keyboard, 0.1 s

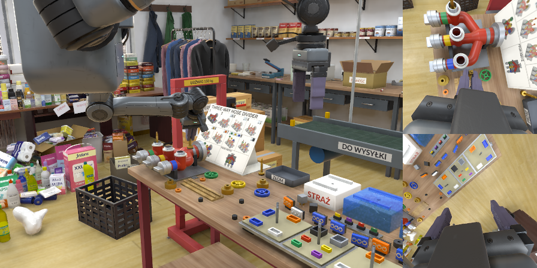R 252 154 888, 0 100 0, 13 0 -99, 94. L -54 408 1513, -16 85 50, 95 0 31, 9. Base. Camera 606, 0 25 97, 100 2 0

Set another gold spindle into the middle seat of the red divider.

L> a19 r4 w20 x9
